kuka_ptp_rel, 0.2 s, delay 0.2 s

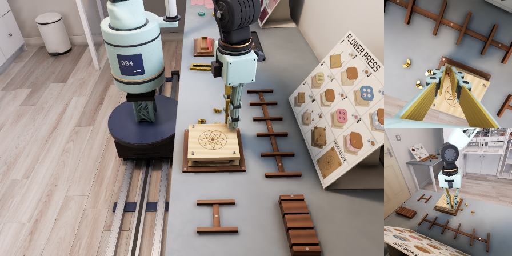R joints -32 44 92 0 43 -72, 744 448 74, 0 0 -100, 97 24 0, 15. Torso joints 22. Base. Camera 1473 364 674, -75 -4 -65, -2 100 -4

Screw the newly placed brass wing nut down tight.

PTP_REL {A1 -0.11, A2 -0.11, A3 0.24, A4 -0.39, A5 -0.37, A6 17.98}
GRIP(14.5)
